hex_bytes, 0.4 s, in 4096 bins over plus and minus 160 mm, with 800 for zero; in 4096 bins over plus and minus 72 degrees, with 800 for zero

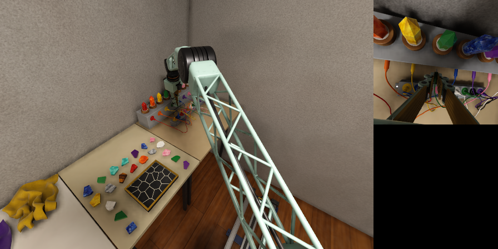R -88 661 1058, 2 98 20, 59 -17 79, 11. Base. Head -2 40. Camera 774, 0 64 77, 100 0 0

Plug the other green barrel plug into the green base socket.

8047ED849800800800FFF800800800800800
